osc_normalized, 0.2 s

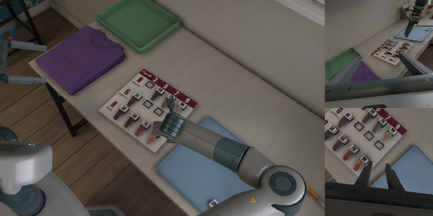R 543 -19 84, 33 25 -91, 61 -79 0, 42. L 371 457 258, 74 -58 -34, -65 -75 -14, 128. Base. Camera 100 -334 1103, 42 34 -84, 66 -75 2

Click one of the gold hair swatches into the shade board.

[0.033, -0.136, -0.002, -0.024, 0.003, 0.374, 0.35, 0.000, 0.000, 0.000, 0.000, 0.000, 0.000, -1.00, 0.000, 0.000, 0.000]
